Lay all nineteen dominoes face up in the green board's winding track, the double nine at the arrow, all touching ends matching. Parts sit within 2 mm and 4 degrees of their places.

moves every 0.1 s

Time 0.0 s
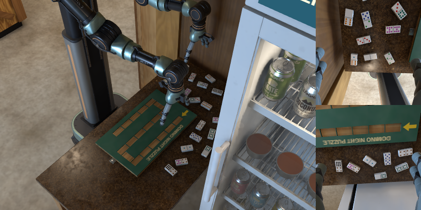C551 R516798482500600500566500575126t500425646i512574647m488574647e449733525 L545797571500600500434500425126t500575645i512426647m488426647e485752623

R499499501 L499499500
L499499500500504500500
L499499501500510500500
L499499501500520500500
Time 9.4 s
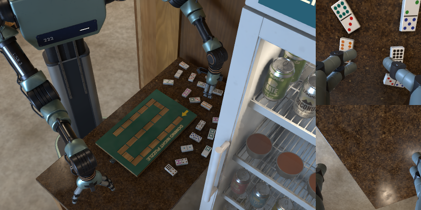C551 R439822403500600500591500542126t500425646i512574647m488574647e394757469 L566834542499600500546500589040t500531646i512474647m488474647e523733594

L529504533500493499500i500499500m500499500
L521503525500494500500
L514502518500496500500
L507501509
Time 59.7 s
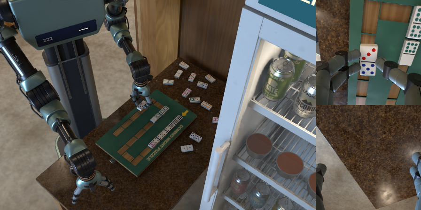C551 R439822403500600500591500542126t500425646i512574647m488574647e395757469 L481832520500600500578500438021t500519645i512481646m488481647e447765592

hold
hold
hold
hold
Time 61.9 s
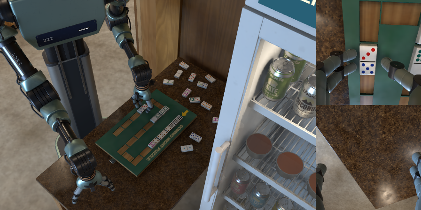C551 R439822403500600500591500542126t500425646i512574647m488574647e395757469 L482841522499600500575501434038t500529645i512474646m488474647e451766593

L499492501t500499500m500499500
L499485501
L499482500
L499484500
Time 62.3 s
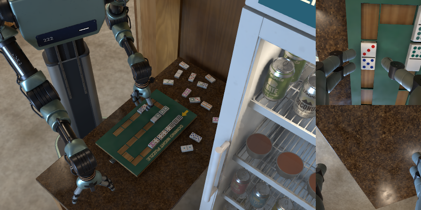C551 R439822403500600500591500542126t500425646i512574647m488574647e395757469 L482836522499600500575500434038t500529645i512473647m488473647e451765594

L500490500
hold
hold
hold
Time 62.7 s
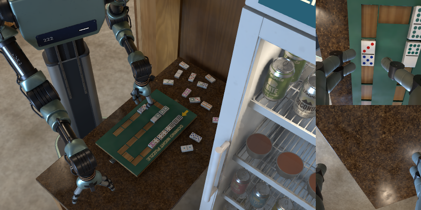C551 R439822403500600500591500542126t500425646i512574647m488574647e395757469 L482834522499600500575501434038t500528645i512473647m488473647e451765595

B499499500
L499499501 B494495502
B485486504
L497499502500500499500 B474476507
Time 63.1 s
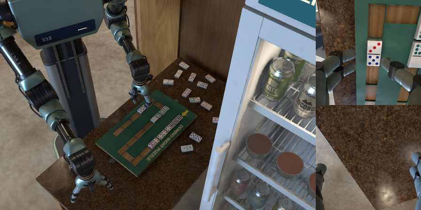C551 R436822405499600501590501543126t500425646i512574647m488574647e392757470 L478834524499600500575501434038t500528645i512473647m488473647e448765597

B464468510
B457462513
B454459513
B456460513
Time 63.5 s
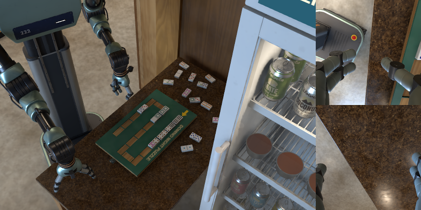C551 R417821417500600500589500546126t500425646i512574647m488574647e373757479 L455834538500600500578500437038t500528645i512473647m488473647e424765607

B459463512
B465468510
B475477507
B486487504
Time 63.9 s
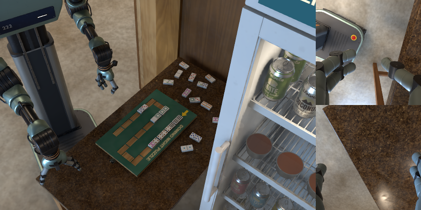C551 R404821424500600500587500548126t500425646i512574647m488574647e357756485 L438833545500600500579500439038t500528645i512473647m488473647e404765615

hold
hold
hold
hold
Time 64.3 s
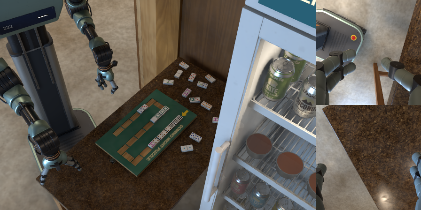C551 R405822423500600500587500548126t500425646i512574647m488574647e355756486 L439834545500600500580500439038t500528645i512473647m488473647e402765615

hold
hold
hold
L500499500
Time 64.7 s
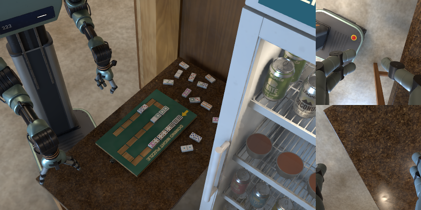C551 R404822424500600500587500548126t500425646i512574647m488574647e355757486 L438834546500600500580500439038t500528645i512473647m488473647e402765616

hold
hold
L506499504500497500500
L513499509500494500500
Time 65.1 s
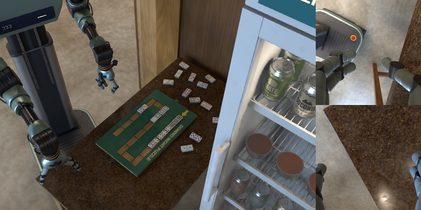C551 R404822424500600500587500548126t500425646i512574647m488574647e355757486 L440834546500600501581500442038t500528645i512473647m488473647e404765616

L523500514500490500500
L531500518500486500500
L539500522500484500500
L541500523500482500500
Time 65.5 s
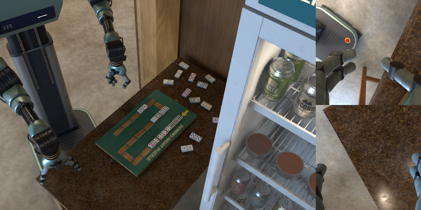C551 R404822424500600500587500548126t500425646i512574647m488574647e355757486 L455834554500600501591500460038t500528645i512473647m488473647e428759626

L543499525500481500500
L542498524499481500500
L543498524500481499500
L543499524500481499500
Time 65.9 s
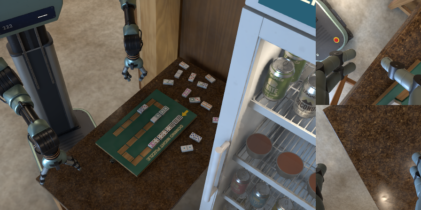C551 R404822424500600500587500548126t500425646i512574647m488574647e355757486 L473834564500600501599500487038t500528645i512473647m488473647e457739632

L542499524500482500500
L543498524500482500500
L543498524500481500500
L543499524500481499500
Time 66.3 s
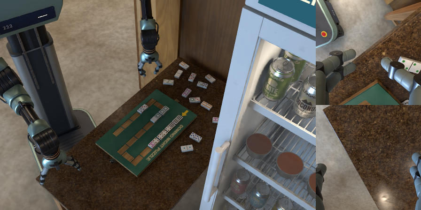C551 R404822424500600500587500548126t500425646i512574647m488574647e355757486 L492834575500600501599500515038t500528645i512473647m488473647e476719627

L544499524500481499500
L542498524499482500500
L541498524500482500500
L542498524500482499500
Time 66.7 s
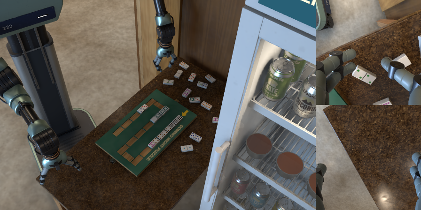C551 R404822424500600500587500548126t500425646i512574647m488574647e355757486 L511834584500600500591500541038t500528645i512473647m488473647e483710621

L542498524500481499500
L542498525500481499500
L537500522500483500500
L533501520500485500500
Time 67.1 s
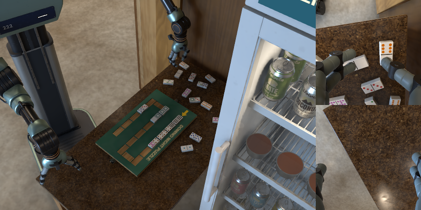C551 R404822424500600500587500548126t500425646i512574647m488574647e355757486 L528834594500600500577500564038t500528645i512473647m488473647e479719623

L525502514500489500500
L517502510501493499500
L508501506501496499500
hold
